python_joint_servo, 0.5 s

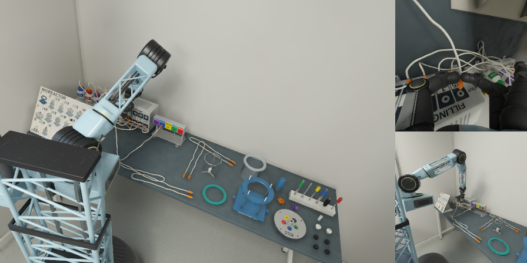R joints 25 58 35 102 -15 17 -69, 773 123 929, 18 40 -90, 19 88 43, 0, tips 0 -14 158, 30 118 163, 0 9 160, -30 121 161. Torso joints 649. Base. Camera -588 -432 2015, 78 1 -62, 15 -97 17
arm.servo_j([0.433, 1.008, 0.612, 1.783, -0.262, 0.299, -1.204])
arm.gripper.move(0.000)
arm.move_thumb(0.000, -0.014, 0.158)
arm.move_index(0.030, 0.118, 0.163)
arm.move_middle(0.000, 0.009, 0.160)
arm.move_ring(-0.030, 0.121, 0.161)
torso.move(0.649)
base.move(0.000, 0.000, 0.000)

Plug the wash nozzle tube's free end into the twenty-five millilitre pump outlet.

arm.servo_j([0.417, 1.047, 0.609, 1.726, -0.265, 0.308, -1.204])
arm.move_thumb(0.000, -0.012, 0.157)
arm.move_index(0.030, 0.117, 0.163)
arm.move_middle(0.000, 0.004, 0.157)
arm.move_ring(-0.030, 0.121, 0.160)
